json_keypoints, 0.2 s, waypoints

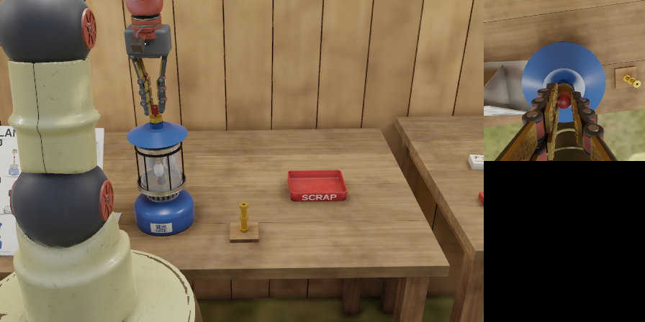R 596 -17 318, 1 0 -100, -4 -100 0, 15. Base. Camera -600 -268 825, 88 4 -48, 4 -100 -1
{"arm": {"points": [594.9, -16.8, 437.7, 596.7, 0.3, 317.7, 595.2, -35.1, 317.8]}, "base": [0.0, 0.0, 0.000]}

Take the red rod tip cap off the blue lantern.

{"arm": {"points": [595.5, -16.9, 454.9, 596.4, -3.2, 334.9, 595.6, -31.3, 335.0]}, "base": [0.1, 0.6, 0.000]}
